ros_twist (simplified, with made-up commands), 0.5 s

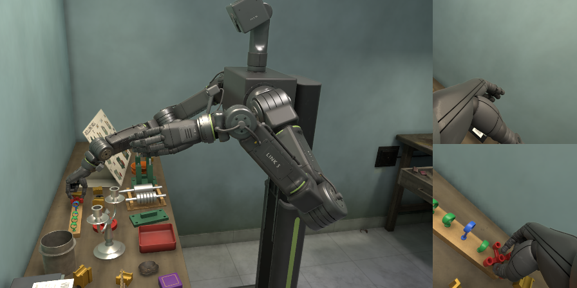R 668 -131 45, 0 7 -100, 100 7 0, 12, tips 12 22 104, 13 56 105, 5 37 62, -8 34 55, -18 33 50. L 421 361 443, 63 -71 -31, -75 -67 1, 81, tips 13 10 103, 18 -89 104, 3 -89 105, -11 -90 102, -24 -88 86. Base. Camera 460 1123 689, -23 -92 -33, -97 23 5

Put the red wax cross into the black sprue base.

right_twist: {linear: {x: -0.001, y: 0.000, z: -0.001}, angular: {x: 0.00, y: 0.00, z: 0.00}}
right_gripper: {position: 0.005}
right_thumb: {thumb_x: 0.000, thumb_y: 0.010, thumb_z: 0.000}
right_index: {index_x: 0.002, index_y: -0.010, index_z: 0.000}
right_middle: {middle_x: 0.000, middle_y: 0.000, middle_z: 0.000}
right_ring: {ring_x: 0.000, ring_y: 0.000, ring_z: 0.000}
right_little: {little_x: 0.000, little_y: 0.000, little_z: 0.000}
left_twist: {linear: {x: 0.000, y: 0.000, z: 0.000}, angular: {x: 0.00, y: 0.00, z: 0.00}}
left_gripper: {position: 0.081}
left_thumb: {thumb_x: 0.000, thumb_y: 0.000, thumb_z: 0.000}
left_index: {index_x: 0.000, index_y: 0.000, index_z: 0.000}
left_middle: {middle_x: 0.000, middle_y: 0.000, middle_z: 0.000}
left_ring: {ring_x: 0.000, ring_y: 0.000, ring_z: 0.000}
left_little: {little_x: 0.000, little_y: 0.000, little_z: 0.000}
cmd_vel: {linear: {x: 0.000, y: 0.000}, angular: {z: 0.000}}
